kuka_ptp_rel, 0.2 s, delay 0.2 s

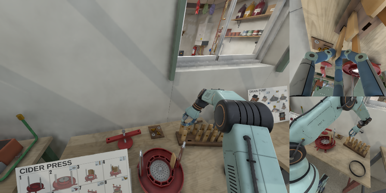R joints 28 38 67 27 74 154, 547 -186 149, 8 37 -92, -98 20 0, 5, tips 0 -14 146, 6 6 144, -7 7 144. Torso joints 199. Base. Camera 65 193 693, 85 -16 -50, -18 -98 0

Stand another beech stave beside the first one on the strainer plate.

PTP_REL {A1 -2.79, A2 -4.34, A3 2.94, A4 -4.96, A5 1.04, A6 -10.07}
GRIP(0.3)
SET_index({index_x 0.9, index_y -1.1, index_z 0.0})
